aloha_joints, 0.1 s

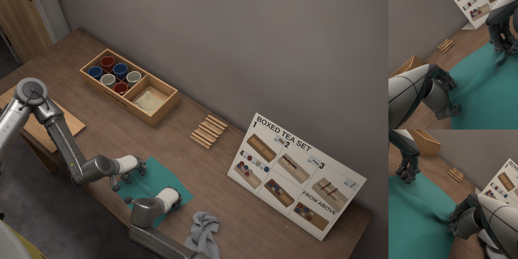R joints 69 55 -94 134 23 -79 104, 548 -117 16, 5 0 -100, 100 7 5, 0, tips 18 46 133, 24 61 135, 6 61 135, -11 57 131. L joints 85 48 -109 132 29 -74 117, 545 67 16, 1 0 -100, -100 8 -1, 43, tips 14 -23 133, 25 -82 135, 7 -84 135, -11 -83 131. Torso joints 635. Base. Camera 230 -558 1300, 41 38 -83, 66 -75 -2
[1.491, 0.829, -1.894, 2.297, 0.510, -1.284, 2.036, 0.42, 0.014, -0.023, 0.133, 0.025, -0.082, 0.135, 0.007, -0.084, 0.135, -0.011, -0.083, 0.131, 1.203, 0.964, -1.638, 2.339, 0.405, -1.372, 1.807, 0.00, 0.018, 0.046, 0.133, 0.024, 0.061, 0.135, 0.006, 0.061, 0.135, -0.011, 0.057, 0.131, 0.635, 0.000, 0.000, 0.000]

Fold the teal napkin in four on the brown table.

[1.488, 0.828, -1.896, 2.296, 0.506, -1.285, 2.037, 0.53, 0.012, -0.012, 0.134, 0.025, -0.085, 0.135, 0.007, -0.084, 0.135, -0.011, -0.084, 0.131, 1.203, 0.964, -1.639, 2.338, 0.404, -1.372, 1.807, 0.00, 0.018, 0.055, 0.130, 0.023, 0.054, 0.132, 0.007, 0.058, 0.134, -0.011, 0.057, 0.131, 0.635, 0.000, 0.000, 0.000]
